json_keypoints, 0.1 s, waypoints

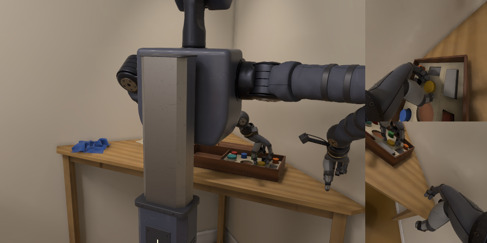R 291 -408 92, 0 0 -100, 100 0 0, 71, tips 15 4 124, 24 90 125, 6 90 125, -10 41 66, -21 39 60. L 516 -132 45, 1 0 -100, -65 76 0, 37, tips 15 -21 124, 24 -73 125, 7 -72 125, -10 -41 65, -21 -39 59. Base. Camera -849 -402 550, 87 42 -24, 44 -90 1
{"right": {"points": [291.0, -408.5, 212.2, 245.4, -408.6, 92.3, 336.2, -408.2, 92.1], "thumb": [15.3, 3.7, 124.2], "index": [23.9, 89.5, 125.4], "middle": [6.5, 89.6, 125.3], "ring": [-9.8, 40.6, 66.0], "little": [-21.1, 39.0, 59.7]}, "left": {"points": [515.3, -132.2, 165.3, 497.9, -110.5, 45.2, 534.5, -153.6, 45.4], "thumb": [14.7, -21.0, 124.4], "index": [23.6, -72.6, 125.0], "middle": [6.8, -72.4, 125.3], "ring": [-10.2, -40.9, 65.1], "little": [-21.1, -39.2, 59.5]}, "base": [0.0, 0.0, 0.000]}

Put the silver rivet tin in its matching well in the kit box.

{"right": {"points": [291.6, -407.8, 212.2, 246.3, -407.8, 92.3, 336.6, -407.9, 92.1], "thumb": [15.4, 2.4, 124.2], "index": [23.9, 90.0, 125.4], "middle": [6.5, 90.5, 125.3], "ring": [-9.9, 40.6, 66.0], "little": [-20.8, 38.9, 59.7]}, "left": {"points": [516.0, -132.1, 180.3, 498.1, -110.2, 60.3, 535.2, -153.5, 60.4], "thumb": [14.6, -21.3, 124.4], "index": [24.6, -72.3, 125.9], "middle": [6.8, -72.0, 125.3], "ring": [-10.3, -39.9, 65.8], "little": [-20.7, -39.2, 59.4]}, "base": [-0.2, 0.0, 0.000]}
